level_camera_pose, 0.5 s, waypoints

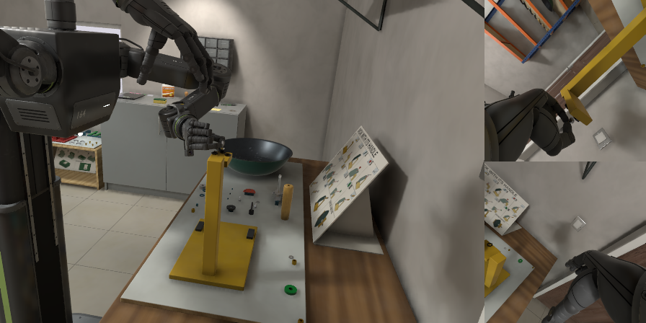R -96 74 545, 0 100 0, 99 0 -15, 81, tips 13 -10 103, 18 89 104, 3 90 105, -11 90 102, -24 88 86. L -23 227 754, 94 -4 -33, 33 1 94, 0, tips 15 -31 91, 16 -44 92, 5 -38 54, -8 -35 49, -18 -34 44. Base. Camera 538, 3 33 94, 100 -8 0
R476518386500600500599500485081t500500500i500500500m500500500r500500500l500500500 L494557439594496467533501594000t500500500i500500500m500500500r500500500l500500500 B500500500

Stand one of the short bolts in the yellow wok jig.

L495558439595496469531498595000t501495498i501504498r500501501
